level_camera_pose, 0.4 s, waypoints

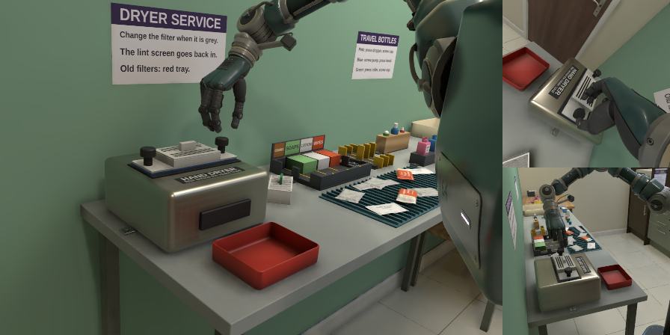R -40 181 867, 3 100 -2, -68 1 -73, 40, tips 15 19 124, 24 74 125, 6 74 125, -10 40 66, -21 39 60. Base. Camera 372, 2 30 95, 100 -8 0
R490545467503600498432501427040t500500500i500500500m500500500r500500500l500500500 B500500500

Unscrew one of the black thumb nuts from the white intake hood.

R489546467503600498425501433040i500501500l501500500
